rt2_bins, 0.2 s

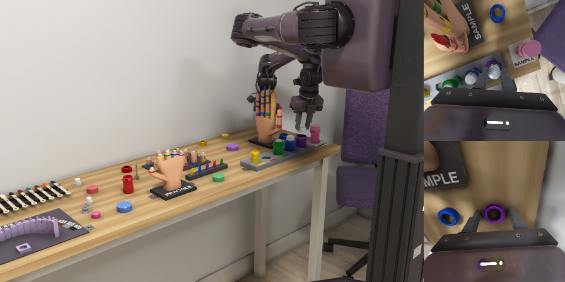R 612 -190 774, 0 1 -100, 100 -4 0, 64. L 363 -117 857, 23 -12 -97, -45 -89 0, 29. Base. Camera -686 1259 1364, 71 -63 -31, -66 -75 -1

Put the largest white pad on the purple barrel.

0 128 128 128 128 128 128 107 128 129 128 128 128 128 193 128 128 128
